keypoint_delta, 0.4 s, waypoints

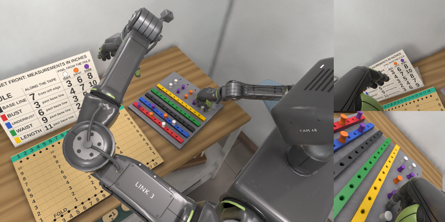R 232 957 729, 0 100 1, -74 0 68, 13, tips 15 27 124, 15 67 125, 6 43 74, -10 40 66, -22 39 59. L -93 558 581, 0 100 0, 74 0 -67, 96, tips 15 12 123, 21 -106 124, 4 -106 125, -13 -107 122, -28 -104 102. Base. Camera 988, 6 81 59, 100 -7 0

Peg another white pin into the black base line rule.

R501499499493501507506501495t500507500i501492500m500500500r500500500l500500500 L500500500 B500500500
